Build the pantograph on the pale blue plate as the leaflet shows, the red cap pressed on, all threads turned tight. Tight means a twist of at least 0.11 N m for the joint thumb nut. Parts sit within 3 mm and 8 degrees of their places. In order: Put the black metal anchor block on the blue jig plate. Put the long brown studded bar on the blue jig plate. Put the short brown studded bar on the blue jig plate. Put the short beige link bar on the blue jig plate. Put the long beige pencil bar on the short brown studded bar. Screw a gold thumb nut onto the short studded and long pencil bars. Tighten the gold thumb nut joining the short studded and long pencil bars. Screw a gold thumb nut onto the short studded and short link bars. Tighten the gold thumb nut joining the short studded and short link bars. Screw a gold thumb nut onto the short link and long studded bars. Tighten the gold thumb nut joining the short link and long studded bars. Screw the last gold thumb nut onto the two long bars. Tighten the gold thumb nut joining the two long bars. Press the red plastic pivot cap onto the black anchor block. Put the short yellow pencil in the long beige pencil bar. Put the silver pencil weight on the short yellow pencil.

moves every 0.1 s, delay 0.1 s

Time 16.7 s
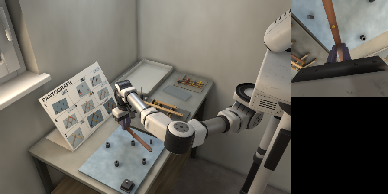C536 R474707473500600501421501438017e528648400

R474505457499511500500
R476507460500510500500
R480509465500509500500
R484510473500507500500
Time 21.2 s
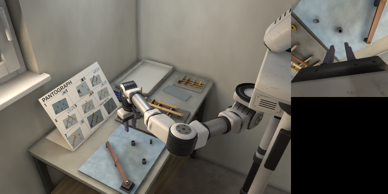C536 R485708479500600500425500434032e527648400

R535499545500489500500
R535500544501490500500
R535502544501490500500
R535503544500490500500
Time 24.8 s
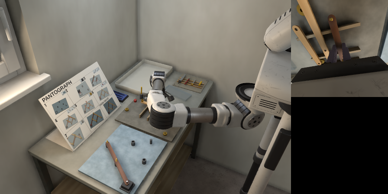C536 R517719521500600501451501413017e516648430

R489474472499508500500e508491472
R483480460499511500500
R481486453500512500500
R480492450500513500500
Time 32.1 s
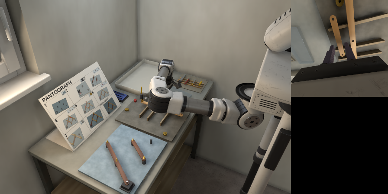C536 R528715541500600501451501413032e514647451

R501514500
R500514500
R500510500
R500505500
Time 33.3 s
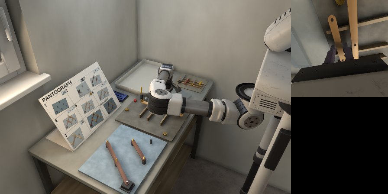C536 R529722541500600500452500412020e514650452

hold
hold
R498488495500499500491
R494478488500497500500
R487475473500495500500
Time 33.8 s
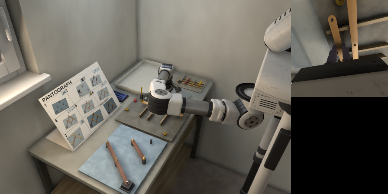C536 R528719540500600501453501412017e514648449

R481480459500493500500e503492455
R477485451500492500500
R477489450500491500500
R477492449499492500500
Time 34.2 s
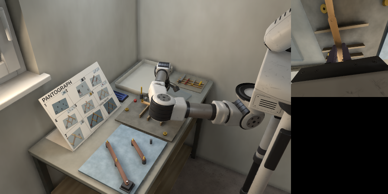C536 R520711523500600501462501407017e517644429

R476494449499492500500
R476495449499491500500
R477496449500491500500
R477497449500492500500
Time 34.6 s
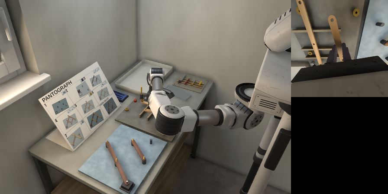C536 R511708504500600501472501404017e522643414

R476498449500492500500
R476499449499492500500
R476499449499491500500e522504468
R476500449500491500500
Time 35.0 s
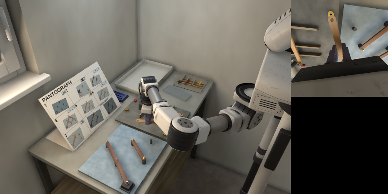C536 R502708483499600501484501401017e531643397

R476501450500492500500
R476502450500492500500
R477504450499492500500
R477505450499492500500
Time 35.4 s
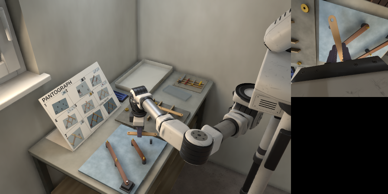C536 R490708459500600501498501400017e543645382

R478506453500492500500
R481508459500493500500
R484509467500494500500
R489511479
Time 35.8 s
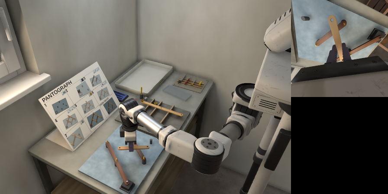C536 R483710442500600501507501400017e547646378

R494513489500498501500
R498510496
R500505499
hold
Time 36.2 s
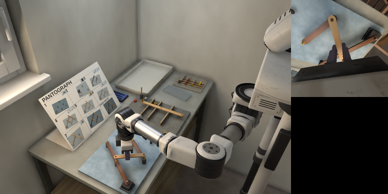C536 R479715436499600501511501401017e549649377

hold
R500500500
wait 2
R500502500499500499500
R501504500
R501504500
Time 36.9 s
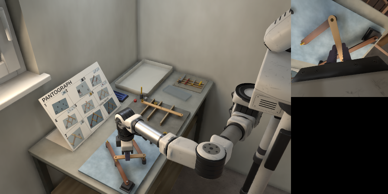C536 R480716436500600500511500401017e548649377

R500503500
R500503500
R500503500
R500505500
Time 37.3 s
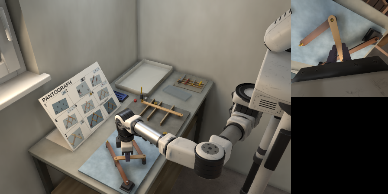C536 R480717436500600500511500401017e548650377

R500506500
R500508500
R500507500
R500505500
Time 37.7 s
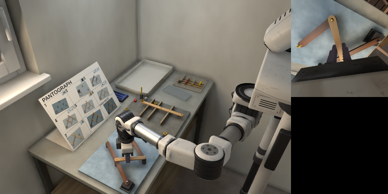C536 R480720436500600500511500401017e548651377

hold
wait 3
R500501500500500500510
R500501500500500500509
hold
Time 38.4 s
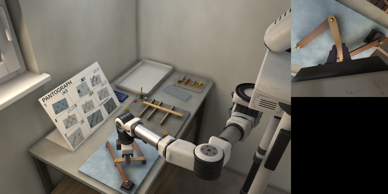C536 R480721436500600500511500401017e548651377

hold
R501493502
R503482507500501500500
R509476518500504500500
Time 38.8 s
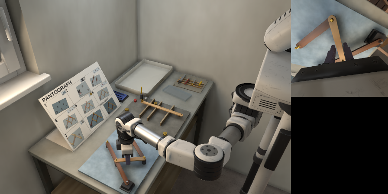C536 R480720436500600500511500401026e548651377

R518477533500507500500e493492507
R524483544500509500506e489492511
R525488548500510500500e485492515
R526491549500509500500e483494517
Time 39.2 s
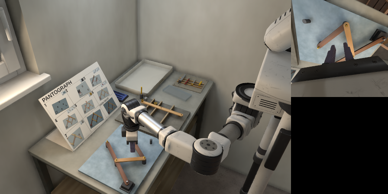C536 R486711448500600500502500400026e546647379

R527493550500509500500e481494520
R527495549500510499500e479494524
R526496549500510499500e478496526
R526497550501509500500
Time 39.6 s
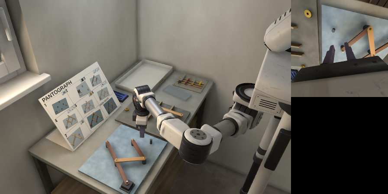C536 R497708469500600500488500401032e538644388

R526499550501509500500
R527500550501510500500
R526500550500510500500
R526501550500509500500
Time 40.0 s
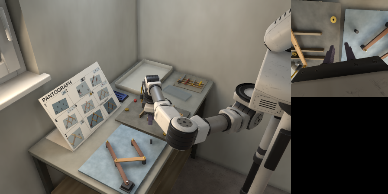C536 R510707492500600500473500404032e526642406

R526502549500509500500
R526504548501509500500
R525505547501509500500
R523507543501508500500e487509543
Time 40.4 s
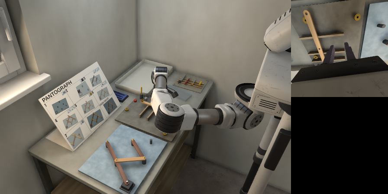C536 R519708510500600500462500408032e520642420

R520508537500507500500e490509539
R514511527500505500500e494507529
R508513516500503500500
R504512507
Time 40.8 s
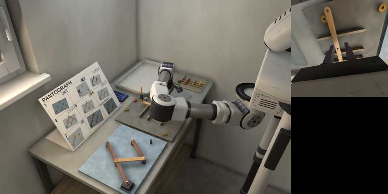C536 R528712526500600500453500412032e515645436

R501507502501501500500
R500503501
hold
hold
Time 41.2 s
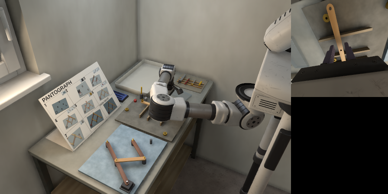C536 R529715528500600501451500413032e515646438

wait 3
R500505500
R500511500500500499500
R500514500
R500514500
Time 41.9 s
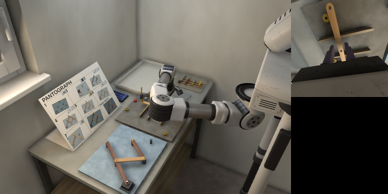C536 R529718528501600501451501413032e515648438

R500510500
hold
R500501500
R500500500500500500477
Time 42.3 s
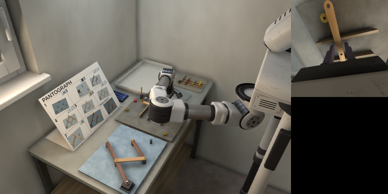C536 R529721528501600501451501413032e514650439

hold
hold
hold
hold
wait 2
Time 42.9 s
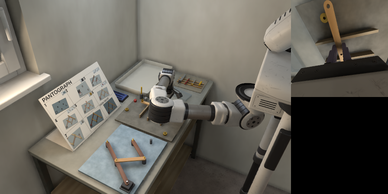C536 R529721528501600501451501413017e514650439

hold
R498489497500505500500
R495479493500512500500
R488476485500521500500
R482481478500529500500
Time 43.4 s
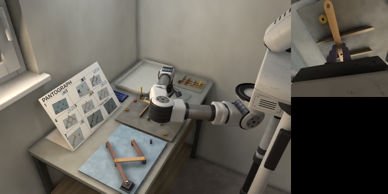C536 R527716526500600501442501419017e515647435

R478485473500533500500
R477489471499534500500
R476492471499533500500
R476494471500533500500
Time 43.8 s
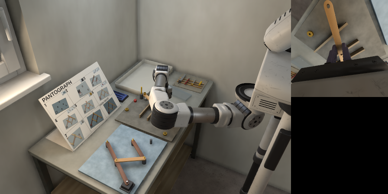C536 R519710516500600501414501449017e517646425

R476495470500534500500
R476495470499534500500
R476497471499534500500
R475498471500534500500
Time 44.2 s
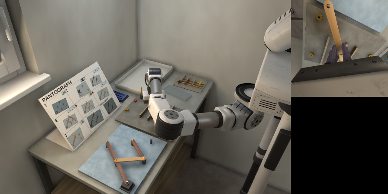C536 R508708502500600500400500501017e522648411

R475499470500533500500e509510478
R476499470500533500500
R476500470500534500500
R476500470500534500500
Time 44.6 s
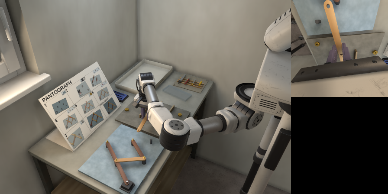C536 R498708490500600500412500547017e526651402

R476501471500534500500
R476503471500534500500
R475504470499534500500
R476505470499533500500
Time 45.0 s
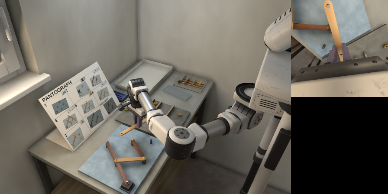C536 R488708477500600501444500583017e530653396

R478508473500531500500
R481510477500528500500
R487512484500520500500
R493513492500510501500
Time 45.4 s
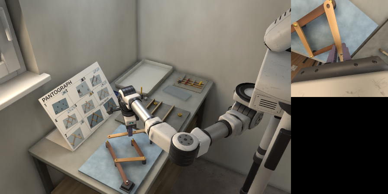C536 R479712467500600500484500599017e532656393

R497510497500504501500
R499505499500501500500
R500502500
hold
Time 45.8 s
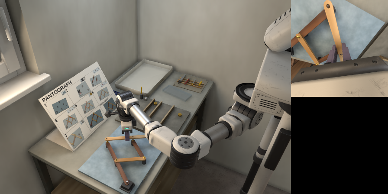C536 R478715465500600500489500599017e532658392

hold
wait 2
R500501500
R500503501
R500504501
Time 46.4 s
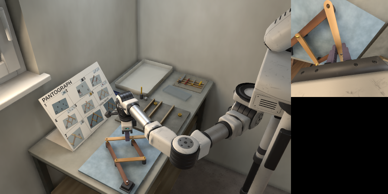C536 R478716465500600500489500599017e532658392

R500503500
R500503500
R500503500
R500505500
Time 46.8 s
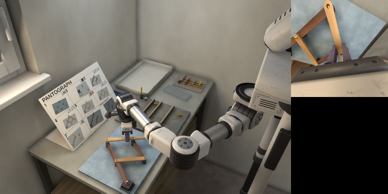C536 R478717466500600500489500599017e532659392

R500506500
R500507500
R500507500500500501500
R500505500
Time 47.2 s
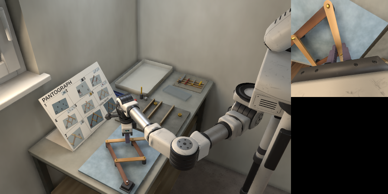C536 R478720466500600500489500599017e532660392

hold
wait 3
R500501500500500500510
R500501500500500500509
hold
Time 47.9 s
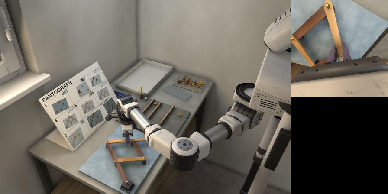C536 R478721465499600500489499599017e532660392

hold
hold
hold
R501493500500497500500
R504481501500491500500
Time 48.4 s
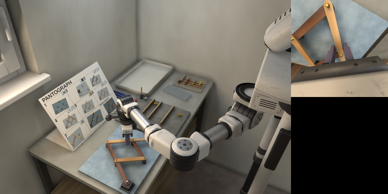C536 R478721465499600500489500599026e532660392

R514472505500478500500
R530471512500462500500
R543477517500452500510e505487495
R550485519500448500500e504489497
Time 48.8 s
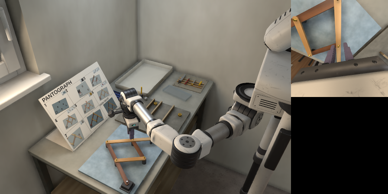C536 R486710469499600500451499587026e534654391

R552494519500448499500e503492497
R552499519501448499500
R552505519501448500500
R550511519500449500500
